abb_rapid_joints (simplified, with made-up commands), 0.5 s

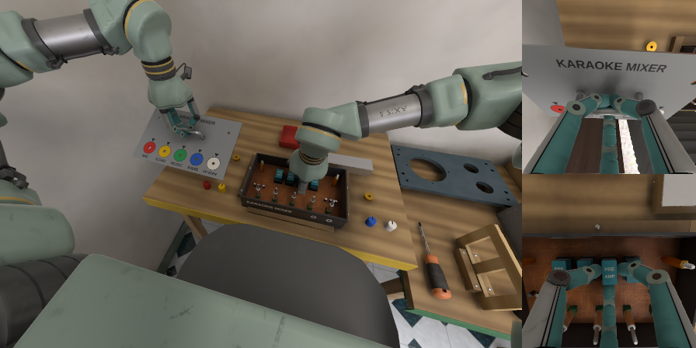R joints 105 14 -112 116 -124 84 20, 451 -14 44, 26 0 -97, -48 -87 -13, 25, tips 0 -20 146, 20 10 146, -17 10 145. L joints 116 59 -104 110 -113 114 -48, 441 325 160, 0 0 -100, 50 -87 0, 0, tips 0 7 146, 5 -2 146, -6 -3 145. Torso joints 266. Base. Camera 99 21 494, 59 16 -79, 25 -97 0
T_ROB_R: MoveAbsJ [105.4,13.7,-111.6,115.9,-123.7,83.7,19.7], v10, fine, tool0;
T_ROB_R: g_MoveTo 25.1;
T_ROB_R: Set_thumb [0.0,-20.0,145.9];
T_ROB_R: Set_index [19.6,10.3,146.4];
T_ROB_R: Set_middle [-16.8,9.8,145.4];
T_ROB_L: MoveAbsJ [115.6,59.1,-104.0,110.0,-113.1,114.2,-47.9], v10, fine, tool0;
T_ROB_L: g_MoveTo 0.0;
T_ROB_L: Set_thumb [0.0,7.2,146.1];
T_ROB_L: Set_index [4.7,-2.4,145.9];
T_ROB_L: Set_middle [-6.2,-2.7,145.4];
Set_torso [265.7];
Set_base [0.0,0.0,0.0];

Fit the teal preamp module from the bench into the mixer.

T_ROB_R: MoveAbsJ [107.5,14.6,-109.0,112.0,-115.4,85.0,11.9], v50, fine, tool0;
T_ROB_R: g_MoveTo 29.2;
T_ROB_R: Set_thumb [0.0,-22.6,146.1];
T_ROB_R: Set_index [20.4,10.6,146.5];
T_ROB_R: Set_middle [-19.0,11.3,146.0];
T_ROB_L: MoveAbsJ [115.8,59.1,-104.0,110.0,-113.1,114.4,-48.0], v10, fine, tool0;
T_ROB_L: g_MoveTo 10.3;
T_ROB_L: Set_thumb [0.0,-8.6,136.3];
T_ROB_L: Set_index [-15.0,8.3,130.9];
T_ROB_L: Set_middle [12.7,7.4,131.4];
